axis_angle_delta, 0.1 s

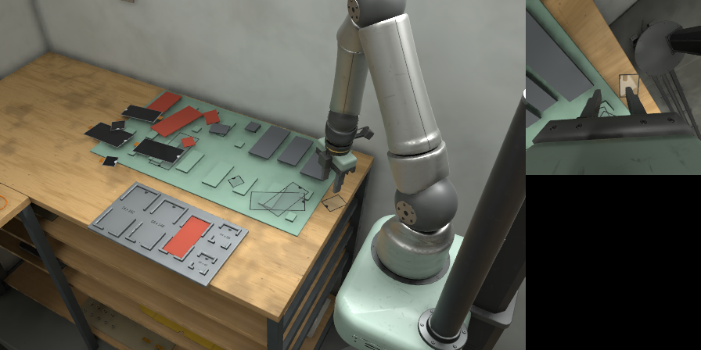R 304 -202 49, 6 2 -100, -86 51 -4, 44. Base. Camera -19 728 990, 36 -63 -69, -87 -49 -1

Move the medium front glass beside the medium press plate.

position: 3.3 2.7 0.5; rotation: -0.05 0.12 -0.99 5.5; gripper: 5.8
base: 0.0 0.0 0.0
